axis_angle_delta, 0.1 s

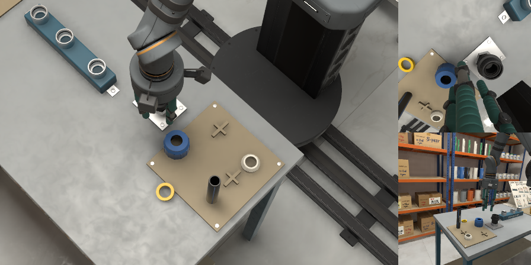R 511 18 121, 0 0 -100, 0 -100 0, 44. Camera 882 445 1404, -28 -24 -93, -70 71 3

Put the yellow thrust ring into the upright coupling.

position: 3.1 3.6 -0.8; rotation: 0.56 -0.82 -0.08 0.3; gripper: 5.3
